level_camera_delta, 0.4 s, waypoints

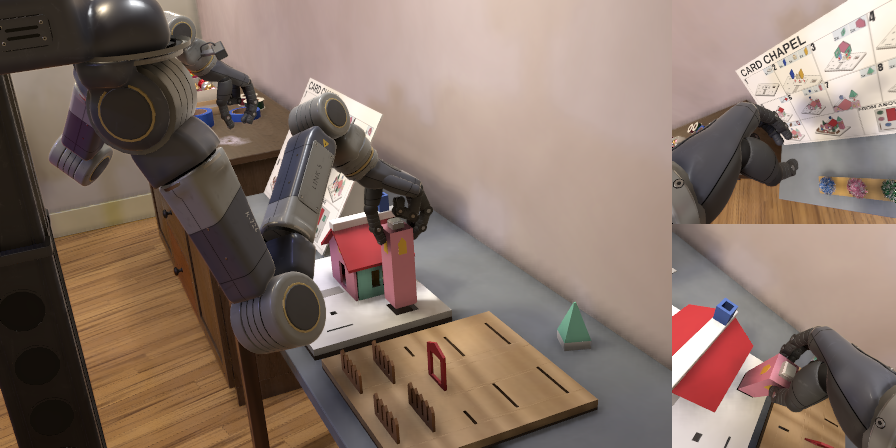R 50 496 1128, 0 100 -1, 93 0 36, 36, tips 15 22 124, 24 72 125, 6 73 125, -10 43 56, -22 42 51. L -246 412 1600, 0 100 0, -70 0 -71, 28, tips 15 -25 124, 24 -68 125, 6 -68 125, -10 -40 66, -21 -39 59. Base. Camera 635, -4 39 92, 100 9 0

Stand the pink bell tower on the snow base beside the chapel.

R501507500500500500485t501509498i500496499m500496499r500500500l500500500 L500500500500500500499t500499500i500501500m500501500r500500500l500500500 B500500500
